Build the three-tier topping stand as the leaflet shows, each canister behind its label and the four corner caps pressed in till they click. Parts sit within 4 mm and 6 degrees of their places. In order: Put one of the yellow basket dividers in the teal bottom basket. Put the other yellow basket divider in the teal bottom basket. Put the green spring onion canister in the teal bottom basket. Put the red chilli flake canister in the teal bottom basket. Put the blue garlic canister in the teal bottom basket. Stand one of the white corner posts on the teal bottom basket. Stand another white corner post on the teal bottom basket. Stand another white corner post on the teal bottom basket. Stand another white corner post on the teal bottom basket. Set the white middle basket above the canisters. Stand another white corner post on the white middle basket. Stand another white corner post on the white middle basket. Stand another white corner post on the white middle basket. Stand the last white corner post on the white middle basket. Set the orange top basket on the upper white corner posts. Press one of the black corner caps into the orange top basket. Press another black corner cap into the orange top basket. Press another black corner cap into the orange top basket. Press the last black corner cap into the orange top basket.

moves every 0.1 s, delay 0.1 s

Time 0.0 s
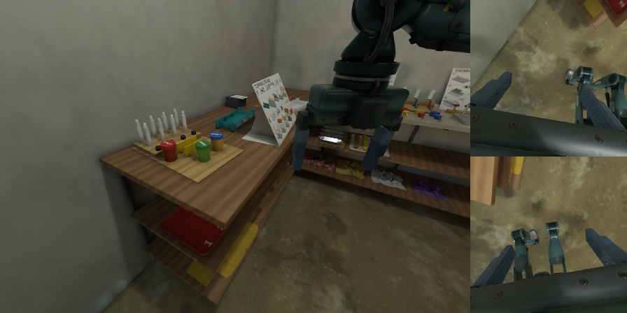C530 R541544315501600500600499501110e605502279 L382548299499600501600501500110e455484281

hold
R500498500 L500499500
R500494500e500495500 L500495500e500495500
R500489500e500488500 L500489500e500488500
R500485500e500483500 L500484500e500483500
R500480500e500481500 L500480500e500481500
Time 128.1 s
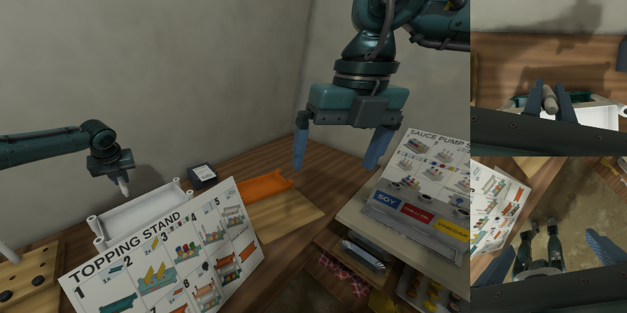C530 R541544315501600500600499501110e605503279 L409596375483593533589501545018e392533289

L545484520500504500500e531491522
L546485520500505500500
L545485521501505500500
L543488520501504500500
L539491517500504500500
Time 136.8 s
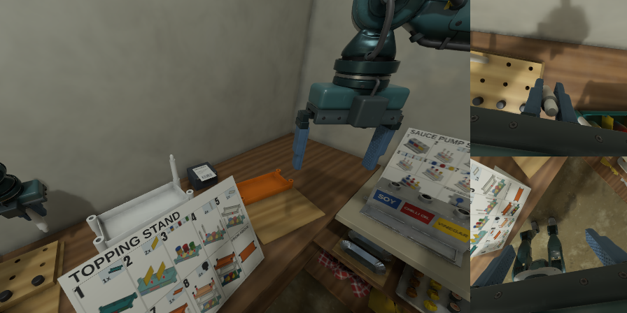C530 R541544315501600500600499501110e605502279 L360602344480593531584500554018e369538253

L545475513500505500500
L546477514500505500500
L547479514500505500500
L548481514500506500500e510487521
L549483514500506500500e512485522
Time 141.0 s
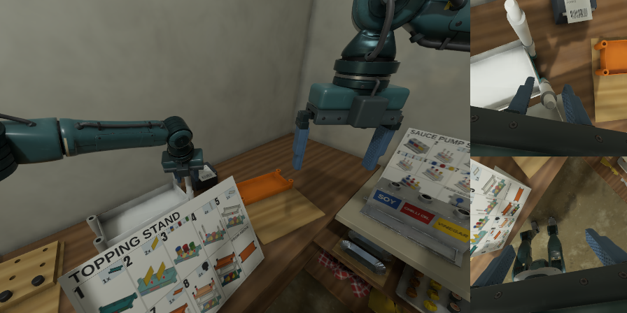C530 R541544315501600500600499501110e605503279 L461594372494593536598500518044e411529301

L489468468500499500500e476479481
L480481460500495500500e470484477
L471497456501492501500e467493475
L467508456501491501500e465500473
L467513456500492501500e466505472
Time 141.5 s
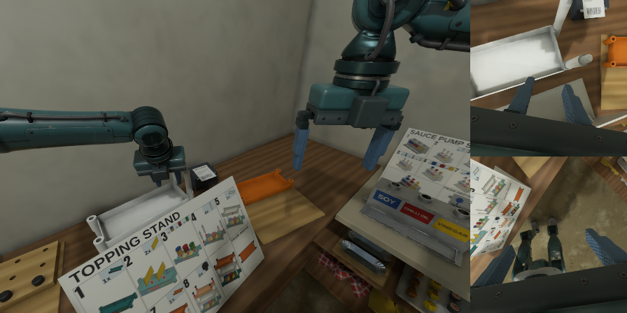C530 R541544315500600500600500501110e605503279 L449585350489592537596500527044e394521288

L467515456500492501500e467508470
L466515456500492501500e469511468
L466515456501492500500e470513464
L467515456501492500500
L466515457500493501500
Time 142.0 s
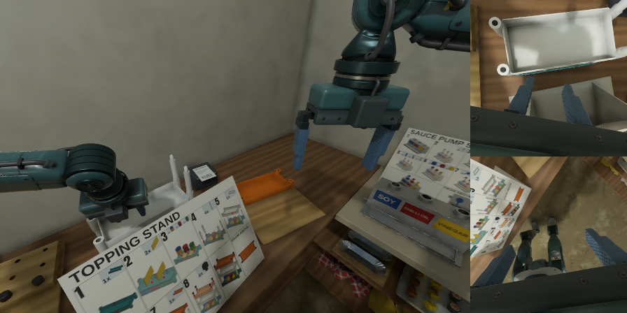C530 R541544315500600500600500501110e605503279 L431593326483592537591500541044e377528268

L464514459500493501500
L461515463500492501500
L459516467501491501500
L454517471501491501500
L451516477501491501500
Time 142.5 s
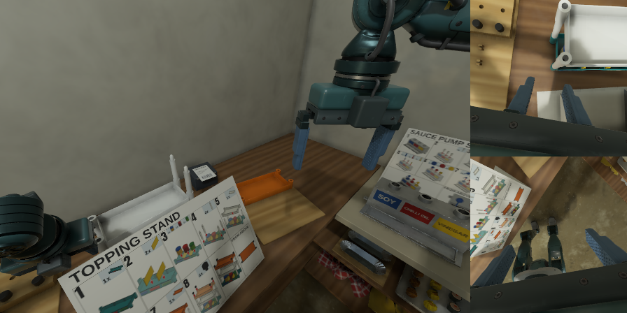C530 R541544315500600500600500501110e605503279 L412600307478591535585500553044e367540245

L449517484500491501500
L448516492500491501500
L447516499501491502500
L446515504501492502500
L447514509501493501500
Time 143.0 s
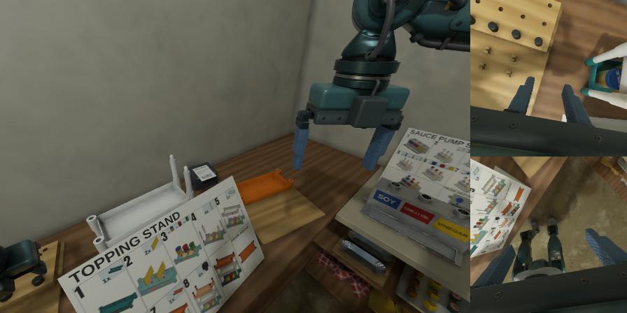C530 R541544315500600500600500501110e605503279 L380610302469590532574501567044e368552216

L448514513501492501500e500502503
L449514516501492501500
L449513518501493501500
L449513518501493501500
L449513519502493501500
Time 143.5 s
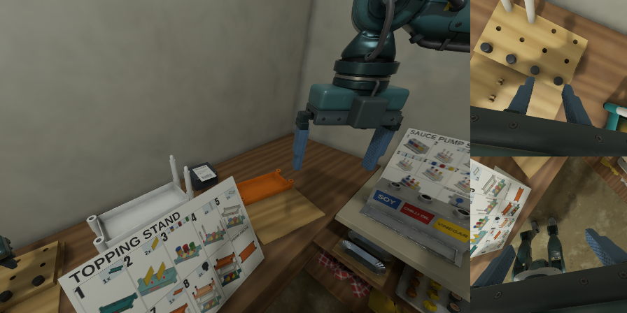C530 R541544315501600500600499501110e605503279 L351618310464589528564501577044e367550222

L449513519502493501500
L450513519501493500500
L450512519501493500500
L451513519501493501500
Re500500500 L459518517501495501500e505500542
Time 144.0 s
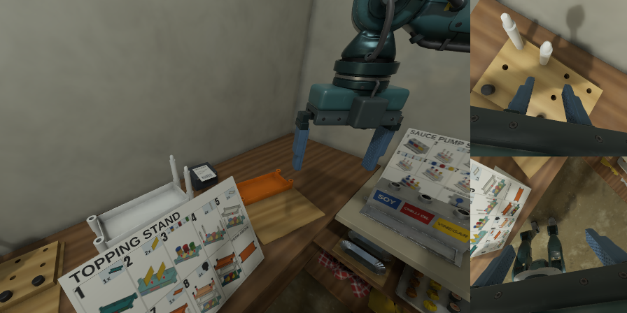C530 R541544315501600500600499501110e605503279 L323625319460588525553500585044e366545241

L468521515501497501500e507509539
L479523512501498500500e508513532
L488519511
L496513506
hold
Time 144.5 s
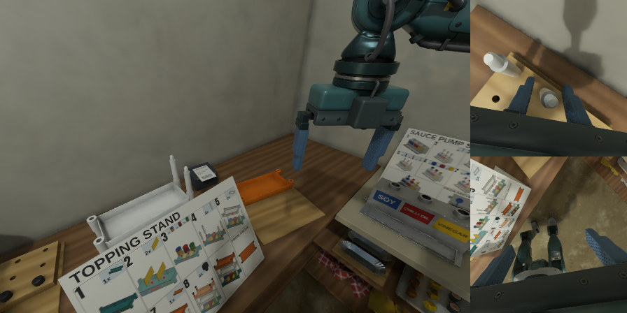C530 R541544315501600500600499501110e605503279 L312636324458588524550500587044e370550255

hold
hold
hold
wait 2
L500501501
hold
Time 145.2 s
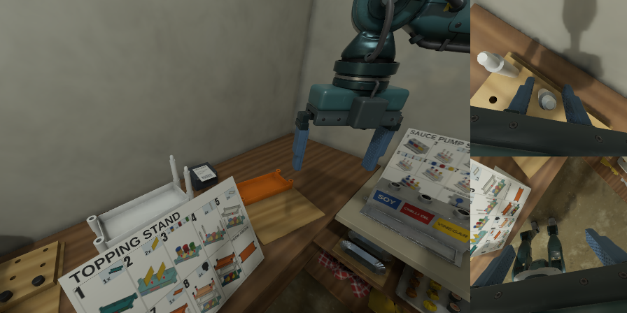C530 R541544315501600500600499501110e605503279 L312636324458587525550499587044e370550256

hold
hold
L499501498499500500495
L498503497499500500460
L499502498500500500460
L500501499500500500466
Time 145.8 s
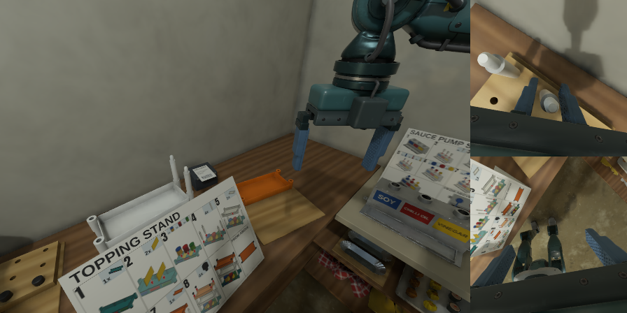C530 R541544315501600500600499501110e605503279 L312636324458588524550500587025e370550256

hold
hold
hold
L500498500
L500488500
L502476501
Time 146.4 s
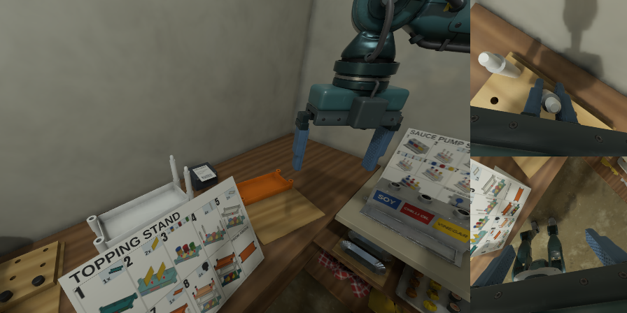C530 R541544315501600500600499501110e605503279 L312636324458588524550500587018e369549255

L514468503500501500500
L528466507500503500500
L539469510500505501500
L545474511500506500500
L548477512500506500500
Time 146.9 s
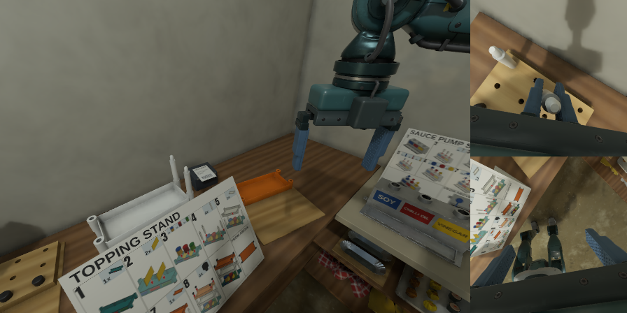C530 R541544315501600500600499501110e605503279 L325619327459587526555500584018e367545244

L549477512500505500500
L548477512500505500500
L547477511500506499500
L549477512500506499500
L548477512499506500500
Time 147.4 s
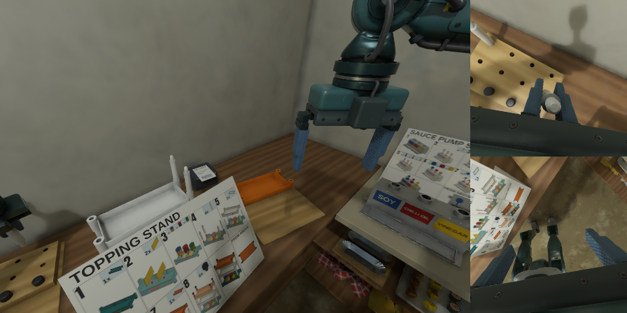C530 R541544315501600500600499501110e605503279 L351606333462587531563500577018e367544243

L548477512500506500500
Re500501500 L549477512500506500500e503491516
L548478511500506500500
L547477512500506500500
L546480511499506499500
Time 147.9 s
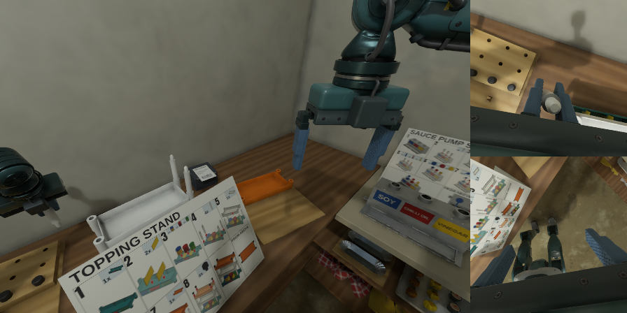C530 R541544315501600500600499501110e605503279 L378593340466587535572500570018e369539253

L543483510500506499500
L529497507500504500500
L515511504
L505512502
hold
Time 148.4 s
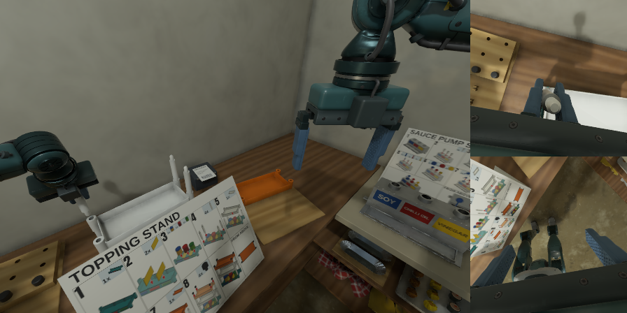C530 R541544315501600500600499501110e605503279 L394591344468588536576501565018e371538261

hold
hold
hold
hold
L498501500
L497503500
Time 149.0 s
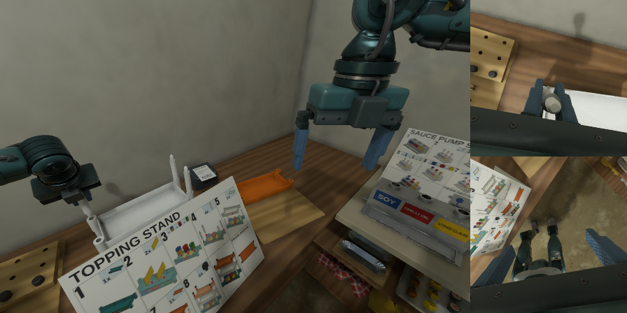C530 R541544315501600500600499501110e605503279 L394592344469588537576500565018e371538260

L498506500500500499500
L499509500
L500511500
L500511500
L500507500
